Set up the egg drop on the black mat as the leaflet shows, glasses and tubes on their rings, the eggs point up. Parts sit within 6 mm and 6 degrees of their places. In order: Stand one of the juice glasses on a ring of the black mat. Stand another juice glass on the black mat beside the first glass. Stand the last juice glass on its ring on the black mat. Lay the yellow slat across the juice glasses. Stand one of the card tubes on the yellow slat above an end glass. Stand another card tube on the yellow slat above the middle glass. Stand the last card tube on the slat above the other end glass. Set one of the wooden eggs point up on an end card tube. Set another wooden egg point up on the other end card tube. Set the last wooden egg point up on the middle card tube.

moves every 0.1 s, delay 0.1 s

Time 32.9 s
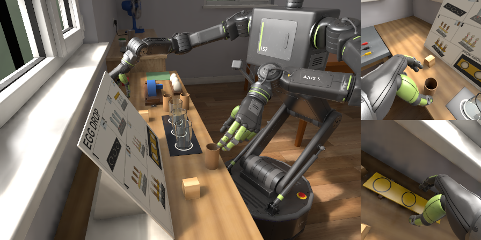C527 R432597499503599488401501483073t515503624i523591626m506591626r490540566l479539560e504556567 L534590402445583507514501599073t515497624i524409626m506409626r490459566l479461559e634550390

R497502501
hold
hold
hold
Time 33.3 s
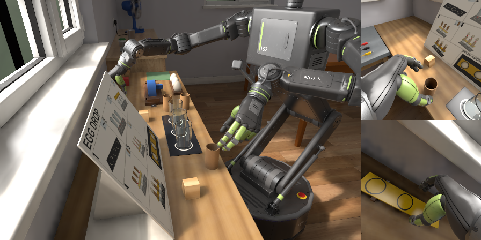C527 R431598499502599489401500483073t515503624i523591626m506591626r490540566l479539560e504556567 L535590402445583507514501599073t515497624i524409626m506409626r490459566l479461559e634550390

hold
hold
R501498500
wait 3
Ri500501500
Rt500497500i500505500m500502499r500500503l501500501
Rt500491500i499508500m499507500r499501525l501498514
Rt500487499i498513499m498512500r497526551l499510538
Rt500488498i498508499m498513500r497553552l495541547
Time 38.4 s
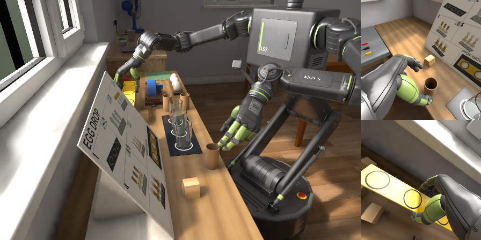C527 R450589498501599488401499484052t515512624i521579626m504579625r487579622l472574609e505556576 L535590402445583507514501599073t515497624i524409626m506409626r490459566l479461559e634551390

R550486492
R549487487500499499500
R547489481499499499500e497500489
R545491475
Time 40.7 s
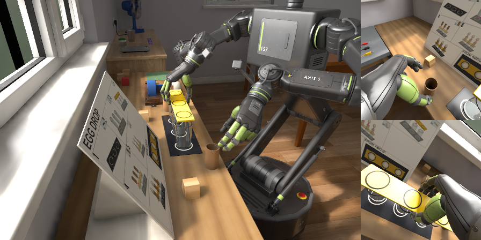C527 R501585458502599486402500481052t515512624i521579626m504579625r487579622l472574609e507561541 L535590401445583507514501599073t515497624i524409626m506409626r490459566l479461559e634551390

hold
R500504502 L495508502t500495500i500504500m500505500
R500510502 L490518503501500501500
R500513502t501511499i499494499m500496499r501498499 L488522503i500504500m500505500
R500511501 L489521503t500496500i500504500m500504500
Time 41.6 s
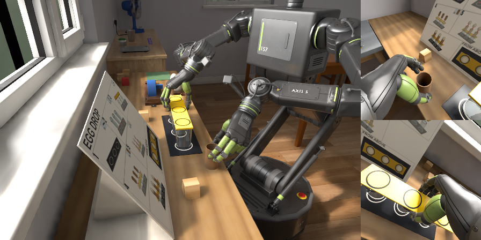C527 R501592459502599486402500481052t516512624i520578625m504578625r488578621l472574609e508564543 L529602402444582508514500599059t515490624i524416626m506416626r490459566l479461559e629557393

Lt500501500i500499500m500501500r500501500
L500499501t500501500i500501500
Lt500501500m500499500
Li500501500
Rt499508500i500496500r499500500 Lt500494500i500505500m500507500
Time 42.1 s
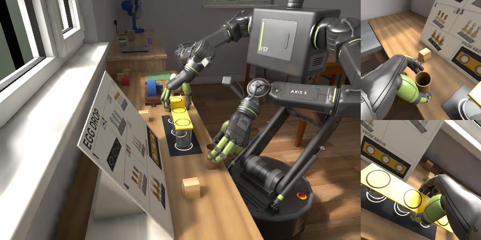C527 R501593459502599486402500481052t516512624i520578625m504578625r488578621l472574609e508564543 L528603402444582508514500599058t515490624i524417626m506417626r490460566l479461559e628557393

R500500501t500503500i500499500m500499500r499500500 L501499501t500488500i500512500m500512500r500499500
Rt500499500i500501500m500501500r500501500l500501500 L501500501m500513500
Rt500497500i500503500m500504500r501503500l500504500 Lt500489500i500511500m500506500
R501499501t500495500i500505500m500505500r501506500l500506500 Lt500502500
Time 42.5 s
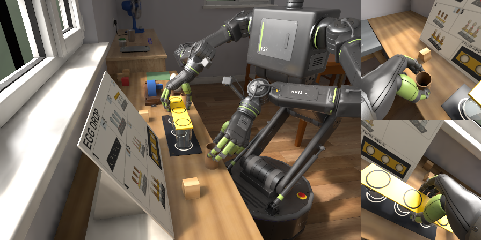C527 R501593459502599486402500481055t516510625i520580625m504580625r488579621l472575609e508564543 L528603403444582508514500599037t515480625i524428626m506428626r490460566l479461560e628557393

Rt500491500i500510500m500510500r500510500l500516499 Lt500498499i500502499m500503499
R500496501t499495500 Lt500495499i499502499m500504499r500500497l500500498
R500488502i501505500r499506500 L500496501t500494499i499500499m500503499
R499481507t499501500 L500492501t500494499i500502500m500503499r500500497l500500497
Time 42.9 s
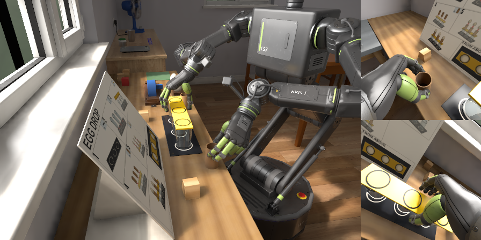C527 R501591459502599486402500481071t515503625i520589626m504589625r488589621l472591608e508564543 L528603402444582508514500599037t515481624i524429625m506429626r490460564l479461558e628557393

R495483524496500499500 L500483501i500502500r500500497e497491498
R490489542492499498500 L500474502l500500498e498487496
R486495553488499497500e500501572 L496463507r500499498l500499498e492485497
R486497556486498497500e508498582 L492456512499502499500e486484498
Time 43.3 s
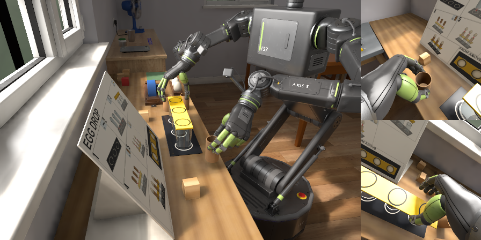C527 R497586473505597475402500480070t515504625i521589626m504590625r487590621l472591608e506563563 L528592403444582508514500599036t515481624i524429626m506429626r490459561l478460556e627553392

R486499557485498497500e517493586 L486457519499505499500e480484500
R486500556485498497500e526484587 L481463525500507499500e474486503
R486502556485498497500e533471584 L477471530500509499500e470489506
R487503554487498497500 L474477533500511499500e470492508
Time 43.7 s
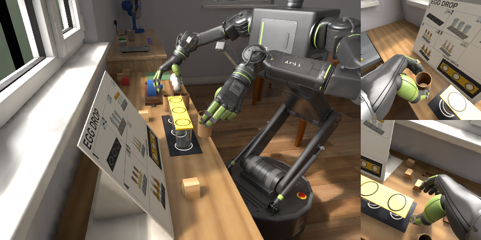C527 R490586497511589455403500477070t515504625i521589626m504590625r487590621l472591608e516556600 L519576414446583513524500597036t515481624i524429626m506429626r490459561l478460555e616546393

R490504544491499498500 L472485536500512499500e469496511
R492504531494500499500 L473490535500511500500e468496514
R496506517 L480499526500507500500
R499506507499500500500 L489505515500504500500
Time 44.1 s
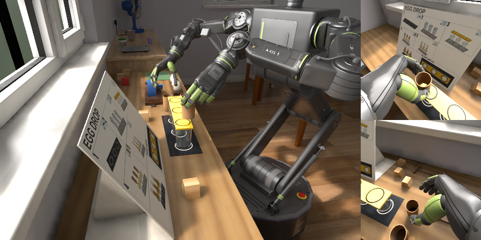C527 R487588511513584447403500476070t515504625i521589626m504590625r487590621l472591608e525544615 L509572427450584521537500593036t515481624i524429626m506429626r490459561l478460555e606545397

R500503501 L496508506
L500508502
hold
R502499500 L501501500
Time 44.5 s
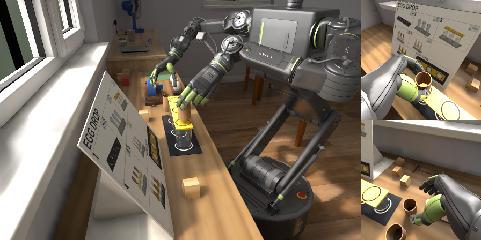C527 R486589511513583446403500476070t515504625i521589626m504590625r487590621l472591608e526542616 L507576430450584522539500592036t515481624i524429626m506429626r490459561l478460555e602547399

hold
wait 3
R501498499 L502499499
R502498498 L502499498
hold
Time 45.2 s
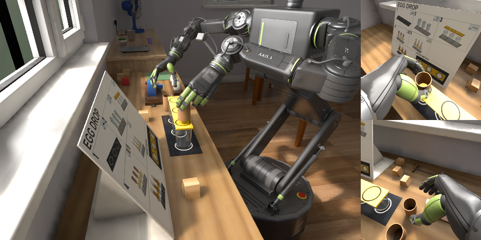C527 R486589511513583446403500476070t515504625i521589626m504590625r487590621l472591608e526542616 L506576430450584522539500592036t515481624i524429626m506429626r490459561l478460555e602547399

R501499499
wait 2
Ri500501500
Rt500496500i500505500m500503500r500493500l501498501
Rt500490500i501511500m501508501r501469490l502482503
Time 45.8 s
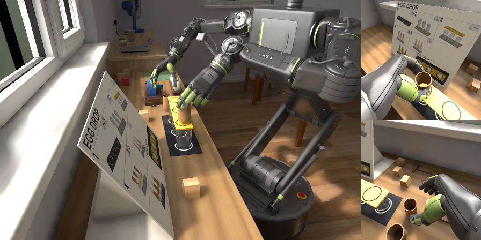C527 R486589511513583446403500476072t515504625i521591626m504590625r487589621l472591608e526543616 L507576429450584522539500592036t515481624i524429626m506429626r490459561l478460555e603547399

Rt500486499i502511500m502513500r502452466l506456491
Rt500488499i502511499m502514500r502459450l507448466
Rt500493498r502481456l504468452
Rr501497476l501490461
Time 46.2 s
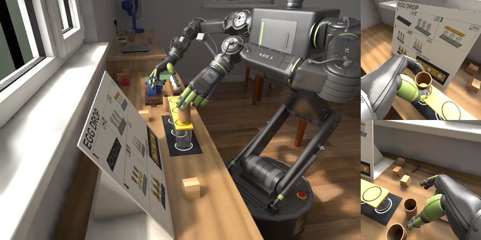C527 R486589511513583446403500476096t515489623i523604625m506605626r490540574l479537579e526543616 L507576429450584522539500592036t515481624i524429626m506429626r490459561l478460555e603547399

Rl499502482
Rr500500498
Rt500515502i500489501m500488500l501501497
hold
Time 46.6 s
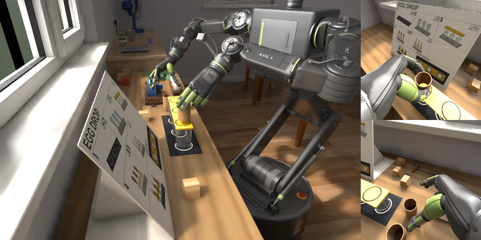C527 R486589511513583446403500476096t515490623i523602626m506604626r490540566l478539561e526543616 L507576429450584522539500592036t515481624i524429626m506429626r490459561l478460555e603547399

Ri500489500m500489500
Ri501492499m500489500
Rt500508500i501491499m500488500
Rt500515499i500484499m500486500
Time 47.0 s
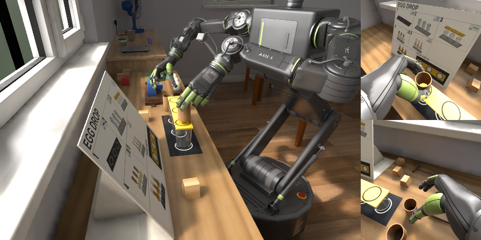C527 R486589511513583446403500476067t515506627i524587625m506588626r490540566l479539560e526543616 L507576429450584522539500592036t515481624i524429626m506429626r490459561l478460555e603547399

Rt500503498i500496500m500495500
Rt500501499
hold
hold
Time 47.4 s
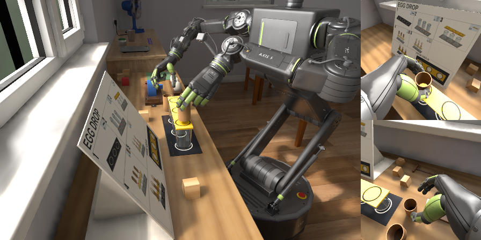C527 R486589511513583446403500476057t515511625i524583625m506583626r490540566l479539560e526543616 L507576429450584522539500592036t515481624i524429626m506429626r490459561l478460555e603547399

R502504497 L501500499500500501500
R504514492 L500504499501500502500
R505521489 L500507499501500502500
R504523488 L500506499
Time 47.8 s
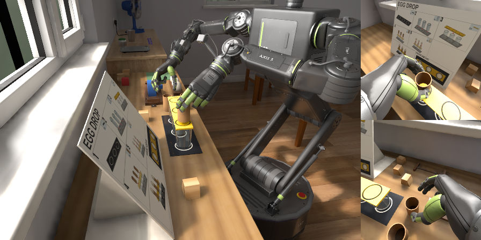C527 R488595508513583446403500476057t515511624i524583625m506583626r490540566l479539560e525548614 L506578429449583522539500592036t515481624i524429626m506429626r490459561l478460555e603549399

R503520490 L501504499500500501500
R503514492 L501503500
R503507496
hold
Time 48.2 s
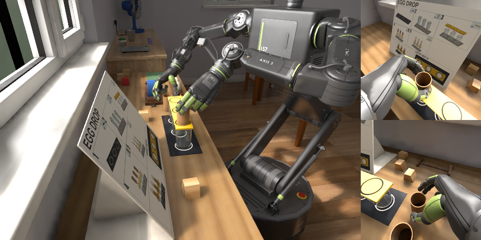C527 R488602505513583446403500476057t515511624i524583625m506583626r490540566l479539560e524553611 L506579429448582522539500592036t515481624i524429626m506429625r490459561l478460555e604550399

R501499499
hold
hold
R501499500t500511500i500488500m500488500 L501500500t500498500i500501500m500502500
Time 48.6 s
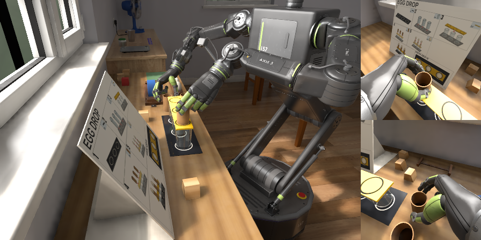C527 R488602505513583446403500476057t515511624i524583625m506583626r490540566l479539560e524554611 L506579429448582522540500592036t515481624i524429626m506429625r490459561l478460555e604550399

Lt500499500i500499500m500500501
R501500500t500511500i500488500m500487500 Lt500502500i500498500m500498500
Ri500494500 Lt500504500i500496500m500496500
Rt500500499i500499499m500499499 L502498499t500511500i500488500m500488499r500500501l500500501
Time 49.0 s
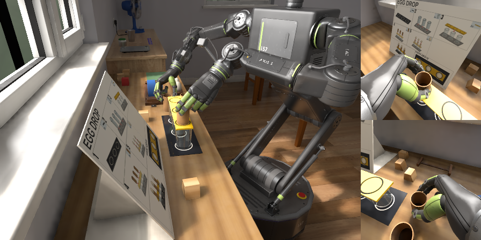C527 R488602505513583446403500476037t515519625i524572626m506571626r490540566l479539560e524554611 L506580429448583522539500592039t515482624i524428626m507428626r490459561l478460555e604550399

R501498500t500505498i499498499m500498498r500500498l500500499 L502495499t500509500r500501503l500501502
R501496500t500506499r500500497l500500497 L501487500t500505500i500492500r500502503l501502503
R501492500m500497499 L500477500m500498500r500501503l501501503e497486498
R501483499i500497500r500500497 L497467499t500499500l500500502
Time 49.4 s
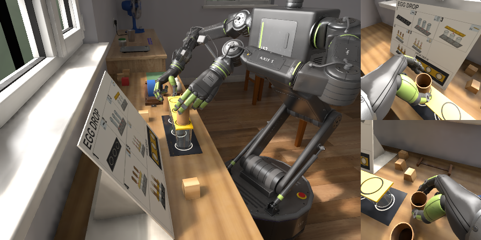C527 R488601505513583446403500476037t515520624i524571625m506571625r490540564l479540557e524553611 L506575429448582522540500592059t515490624i524416626m507416625r490460564l479461558e603547398

R501472498r500500497l500500498 L494461498r500500502
R502460495l500500498 L489458497l500500501
R504452490 L486458496
R507453479r500501498l500501498 L486463496e487478506
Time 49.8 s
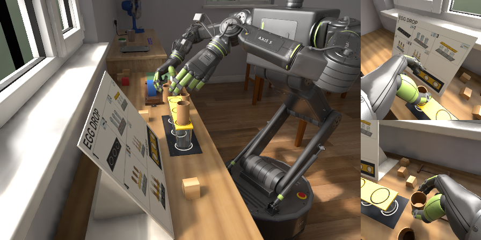C527 R488588503513583446403500476037t515519624i524571625m506571625r490540561l479540555e523551611 L502560428448582522539500592058t515490624i524416626m507417625r490460565l479461559e600540399

R509460468501501500500 L488469497e490480505
R512474458501503500500e473522451 L492477497
R514485451501504500500e473520440 L496484498
R515493448501505500500 L499491499
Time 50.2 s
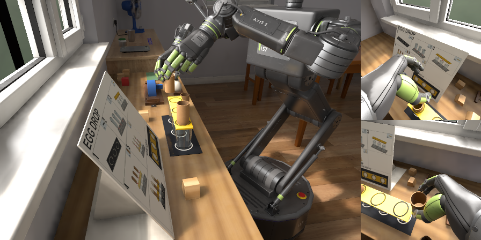C527 R493574486511584447402500480037t515519624i524571625m506571625r490541559l478541554e511558589 L497547427448583522539500592058t515490624i524416626m507417625r491460566l479461559e594531402

R515496448501505501500
R515497449501505501500
R514498450500504501500 L501499500
R512500458500503500500
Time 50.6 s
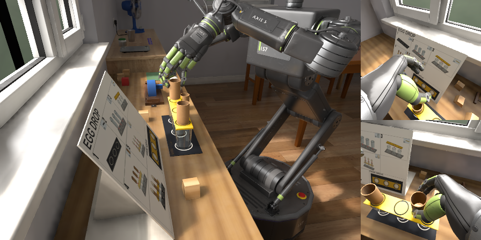C527 R499573464507585447401500487037t515519624i524571625m506571625r490541559l478541554e506564561 L496547427448582522539500592058t515490624i524416626m507417625r491460566l479461559e594531402

R510503469
R506504483
R502505495
R501504500
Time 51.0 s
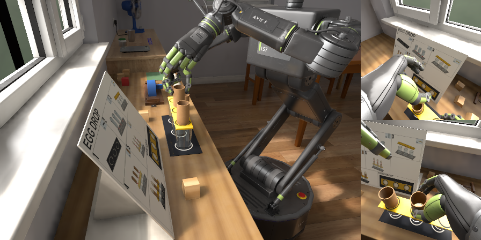C527 R502575455507585447401500488037t515519624i524571625m506571625r490541559l478541554e507565551 L496547426448582522539500592058t515490624i524416626m507417625r491460566l479461559e594531402

R501501501
hold
hold
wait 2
R500499501e498497502
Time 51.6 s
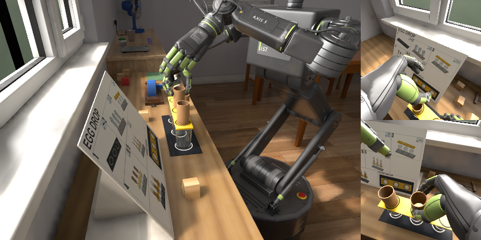C527 R502575455507585447401500488037t515519624i524571625m506571625r490541559l478541554e508566552 L496547426448582522539500592058t515490624i524416626m507417625r491460566l479461559e594531402

L501499501
hold
R501499501
hold
R501500501
R501503501498500500500
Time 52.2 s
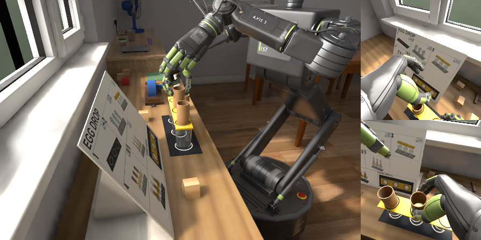C527 R501575455507585447401500488037t515519624i524571625m506571625r490541559l478541554e507565552 L496547427448582522539500592058t515490624i524416626m507417625r491460566l479461559e594531402

R501507501496500499500
R501507500
R501505500
R501503500
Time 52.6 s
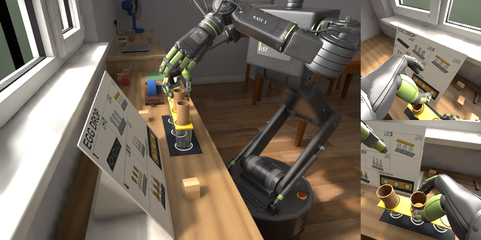C527 R502578455508583444401501488037t515519624i524571625m506571625r490541559l478541554e508567554 L496547427448582522539500592058t515490624i524416626m507417625r491460566l479461559e594531402

R501502500
hold
hold
R501500501t500505499m500498500
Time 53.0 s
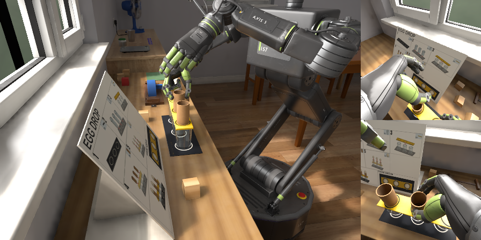C527 R502579455508583444401501488037t515519624i524571625m506571625r490541559l478541554e508568554 L496547427448582522539500592058t515490624i524416626m507417625r491460566l479461559e594531402

Rt500502500i500499500m500499500
Rt500499500i500501500m500501500
Rt500496500i500503500m500503500
R501499500t500495500i500505500m500505500
R501496500t500490500i500512500m500511500r500500502l500499502
R501485500t500493500i500510500r500499504l500499504
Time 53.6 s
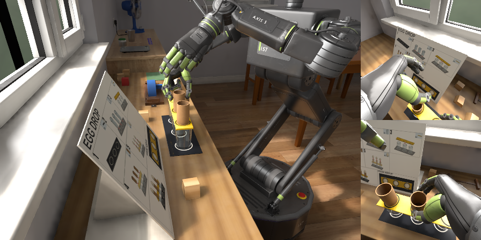C527 R502579455508583444401501488048t515514624i524577626m506577625r490541560l478540554e508568554 L496547427448582522539500592058t515490624i524416626m507417625r491460566l479461559e594531402

R500475502t500496500r500499504
R498475511500501500500r500500504l501499504
R496481522r500500502l501500502
R494489530500502500500r500500502e497492527
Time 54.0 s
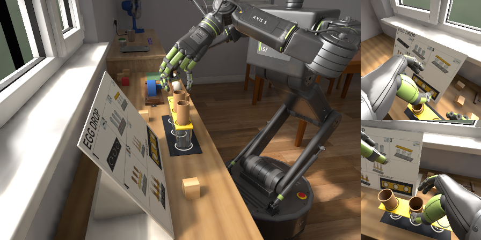C527 R500570460507583444401501489059t515510624i524584625m506583625r490540565l479539559e506564556 L496547427448582523539500592058t515490624i524416626m507417625r491460566l479461559e594531402

R493496533500503500500l500500501
R494499527
R496500518
R499500509
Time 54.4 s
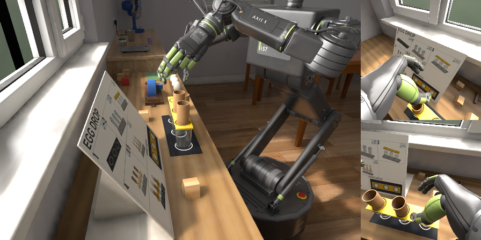C527 R497569471506583444400501492059t515510624i524584625m506583625r490540566l479539560e506562568 L496547427448582522539500592058t515490624i524416626m507417625r491460566l479461559e594531402

hold
hold
hold
B497497496
B490488486
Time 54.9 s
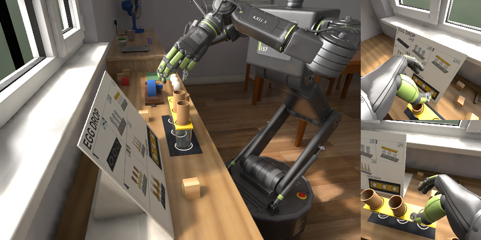C527 R497569472506583444400501492059t515510624i524584625m506583625r490540566l479539560e507562569 L496547427448582523539500592058t515490624i524416626m507417625r491460566l479461559e594531403

R501498502 B479477473
B470467462
B464462455
B464461454
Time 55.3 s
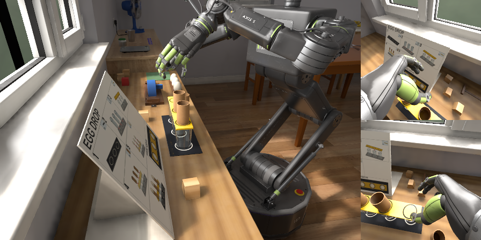C527 R496569497500583444400501501059t515510624i524584625m506583625r490540566l479539560e516562598 L491547452450582527548500588058t515490624i524416626m507417625r491460566l479461559e585531423

B468465459
B476474469
B487486483
hold
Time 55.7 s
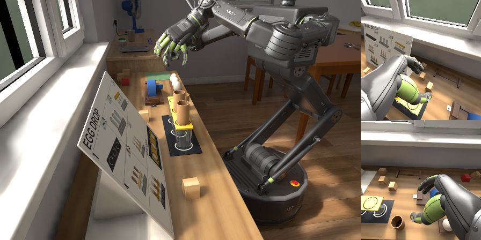C527 R498569529495582444401501511059t515510624i524584625m506583625r490540566l479539560e525562620 L488546485453583532557500582058t515490624i524416626m507417625r491460566l479461559e579531440

hold
hold
hold
L502496506
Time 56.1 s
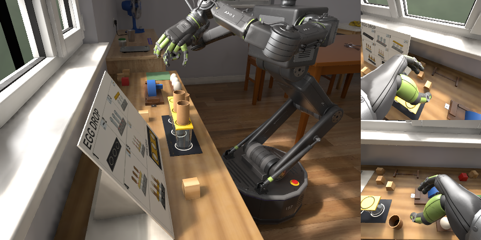C527 R497569528494583445401501512059t515510624i524584625m506583625r490540566l479539560e526562622 L487547484454582533557499582058t515490624i524416626m507417625r491460566l479461559e578531441

R502498503
hold
hold
hold
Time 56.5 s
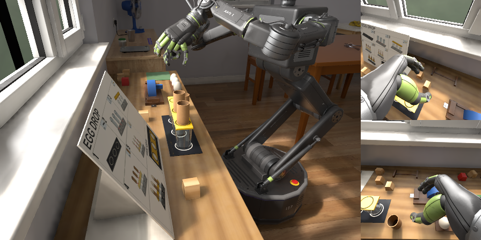C527 R498569530494583444401501512059t515510624i524584625m506583625r490540566l479539560e526562623 L488547486454582532557500582058t515490624i524416626m507417625r491460566l479461559e578531442

hold
L506506503500501500500
L510514505500502500500
L515523507500504500500
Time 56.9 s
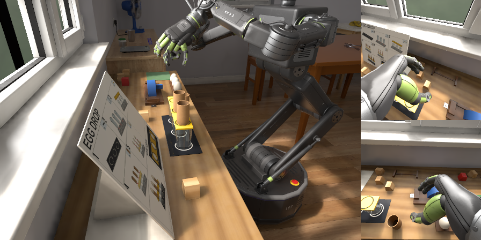C527 R498569530494583444401501512059t515510624i524584625m506583625r490540566l479539560e526562623 L489549487454583533558500581058t515490624i524416626m507417625r491460566l479461559e579533441

L519530510500506500500
L521534511500508500500
L522536512500510500500e515519489
L522537512500510500500e516518489
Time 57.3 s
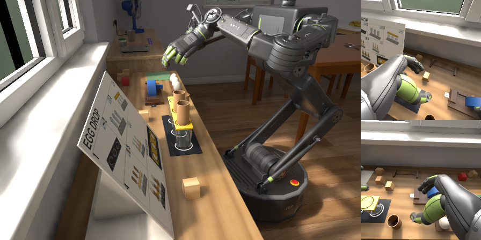C527 R498569530494583444401501512059t515510624i524584625m506583625r490540566l479539560e526562623 L495561491457583536564500577058t515490624i524416626m507417625r491460566l479461559e583540438

L522537512500510500500
L522536512500510500500
L521536511500509500500
L518532510500507500500
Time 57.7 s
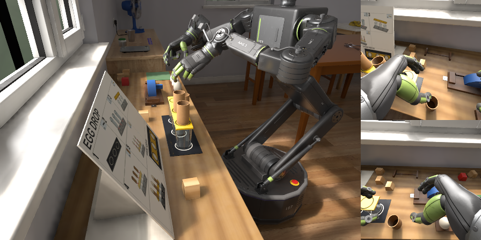C527 R498569530494583444401501512059t515510624i524584625m506583625r490540566l479539560e526562623 L505577497463583542575500566058t515490624i524416626m507417625r491460566l479461559e590549434

L515527509500505500500e509512498
L510517505
L505509502
L503504501
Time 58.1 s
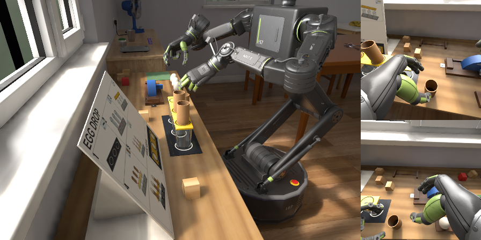C527 R498569530494583444401501512059t515510624i524584625m506583625r490540566l479539560e526562623 L511589500466583545580500560058t515490624i524416626m507417625r491460566l479461559e594554433

hold
hold
L500499500
L500501501
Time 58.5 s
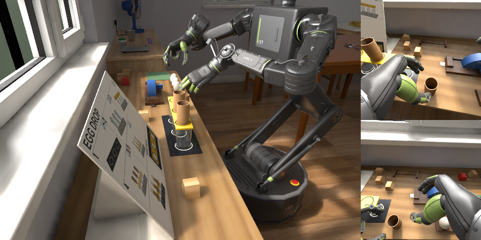C527 R498569530494583444401501512059t515510624i524584625m506583625r490540566l479539560e526562623 L512590500466583545580500560058t515490624i524416626m507417625r491460566l479461559e595555433

L497509504
L494517508
L493522510
L494522510501500500500
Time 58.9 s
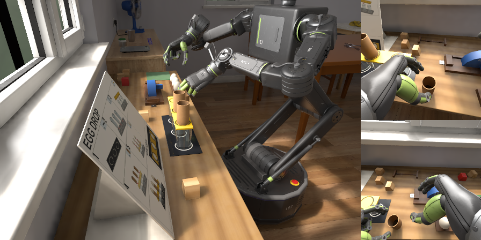C527 R498569530494583444401501512059t515510624i524584625m506583625r490540566l479539560e526562623 L509597503466583545580500560058t515490624i524416626m507417625r491460566l479461559e593559436

L495517508
L497510505500500500500
L500505502
hold
